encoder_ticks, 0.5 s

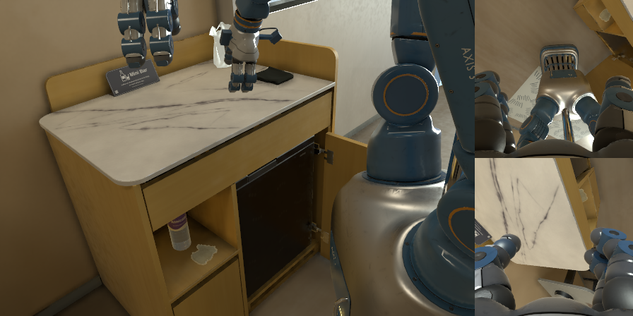R joints 14 -12 10 126 -45 51 -89, 381 -333 973, 30 -31 -90, -24 89 -38, 78, tips 0 -50 117, 15 50 118, -15 50 118. L joints -50 24 -26 63 -8 103 113, 446 52 1148, 0 -1 -100, -1 -100 1, 115, tips 0 72 116, 15 -71 117, -15 -71 117. Torso joints 18. Camera 331 531 1247, 6 -86 -51, -100 -3 -8
2206,1909,2164,3483,1535,2624,1033,78,0,-50,117,15,50,118,-15,50,118,1483,2322,1755,2761,1953,3215,3337,115,0,72,116,15,-71,117,-15,-71,117,18

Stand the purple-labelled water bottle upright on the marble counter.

2101,2103,2328,3620,1181,2772,1489,86,0,-55,116,15,54,117,-15,54,117,1484,2319,1754,2760,1950,3218,3334,115,0,72,116,15,-71,117,-15,-71,117,18
